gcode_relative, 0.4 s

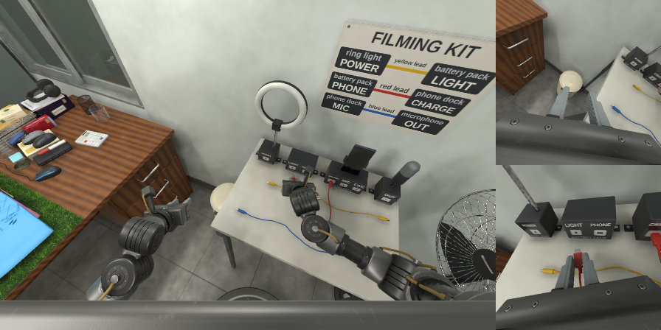R 567 -185 62, 78 -7 -63, -11 -99 -1, 16. L 432 218 138, 74 -11 -66, -1 -99 16, 34. Base. Head 0 52. Camera 124 0 740, 61 0 -79, 0 -100 0

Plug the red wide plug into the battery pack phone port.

T1 G91 G1 X18.7 Y-35.3 Z-15.8 A0.1 B0.1 C-14.2 S0.0
